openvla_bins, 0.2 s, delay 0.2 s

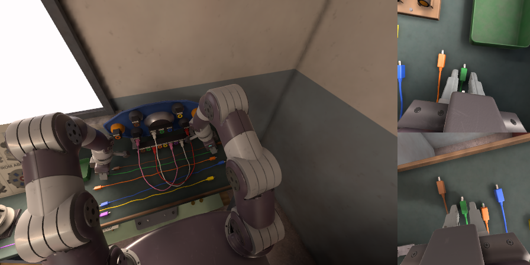R 75 85 807, 33 56 76, 26 72 -65, 25. L -434 192 714, -34 69 63, -25 -72 65, 25. Base. Camera 689, 0 -66 -75

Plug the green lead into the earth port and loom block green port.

127 129 129 128 128 128 0 128 129 129 129 128 128 0 128 128 128
